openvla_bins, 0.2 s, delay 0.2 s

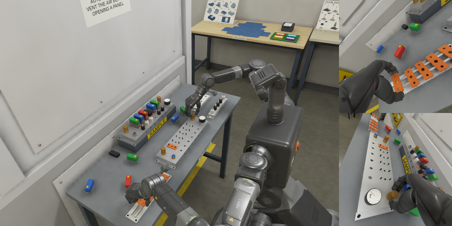R 144 8 1491, 6 80 60, -89 31 -33, 27, tips 15 26 124, 24 68 125, 6 68 126, -10 41 65, -22 40 58. L -125 377 1063, 6 80 60, 85 27 -45, 54, tips 15 -12 124, 24 -80 125, 6 -81 125, -10 -43 56, -22 -42 50. Base. Camera 970, -6 -80 -60

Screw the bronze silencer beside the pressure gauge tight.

128 128 128 124 65 81 70 128 129 128 128 127 128 128 127 128 128 128 128 128 128 128 128 128 128 128 128 128 102 128 128 128 128 128 128 128 128 128 128 128 128 128 128 128 128 128 128
